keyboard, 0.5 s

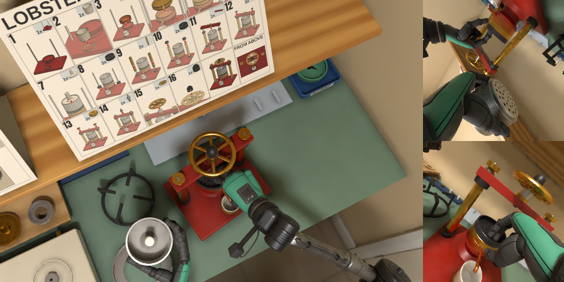R 39 1072 248, -25 91 33, -53 -42 74, 22, tips 15 28 124, 23 65 126, 6 66 125, -10 41 62, -22 40 57. L -129 978 100, -72 -23 65, -67 0 -74, 96, tips 15 8 124, 21 -104 125, 4 -102 126, -12 -102 123, -28 -105 101. Base. Camera 1191, 1 95 32, 100 -1 0

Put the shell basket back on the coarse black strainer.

R> d51 r28 s18 e1 z10 thumb 0 -4 0 index 1 4 0 middle 0 4 0 ring 0 0 2 little 0 0 1 L> d46 f8 w19 k3 e4 l2 x15
